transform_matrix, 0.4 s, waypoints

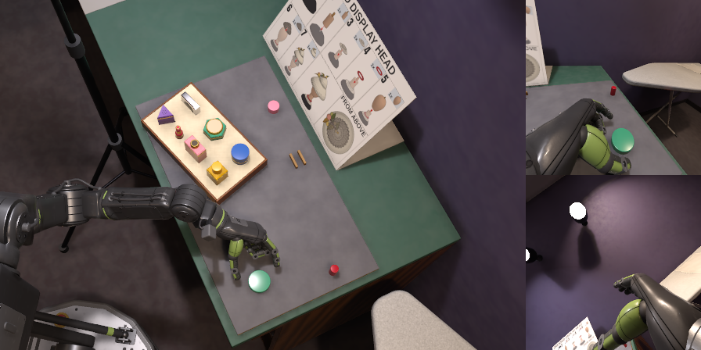R 404 -118 410, 19 98 -3, 95 -18 27, 96, tips 15 -12 123, 21 106 124, 4 106 125, -13 107 122, -28 104 102. L 505 273 52, 30 -64 -71, -91 -42 0, 52, tips 15 -1 125, 15 -92 125, 7 -44 74, -10 -40 66, -22 -40 59. Base. Camera 511 -65 1486, -1 36 -93, 99 12 3
right matrix: -0.264 0.945 0.192 0.404 0.084 -0.175 0.981 -0.118 0.961 0.275 -0.033 0.410; gripper: 0.096; thumb: 0.015 -0.012 0.123; index: 0.021 0.106 0.124; middle: 0.004 0.106 0.125; ring: -0.013 0.107 0.122; little: -0.028 0.104 0.102
left matrix: 0.303 -0.905 0.298 0.505 -0.642 -0.425 -0.638 0.273 0.704 0.002 -0.710 0.052; gripper: 0.052; thumb: 0.015 -0.001 0.125; index: 0.015 -0.092 0.125; middle: 0.007 -0.044 0.074; ring: -0.010 -0.040 0.066; little: -0.022 -0.040 0.059
base: 0.000 0.000 0.000

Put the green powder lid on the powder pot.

right matrix: -0.265 0.945 0.192 0.403 0.083 -0.175 0.981 -0.117 0.961 0.276 -0.032 0.411
left matrix: 0.303 -0.905 0.298 0.511 -0.642 -0.425 -0.638 0.261 0.704 0.002 -0.710 0.032; gripper: 0.042; thumb: 0.015 -0.008 0.125; index: 0.015 -0.082 0.125; middle: 0.007 -0.044 0.075; ring: -0.010 -0.040 0.065; little: -0.021 -0.040 0.059
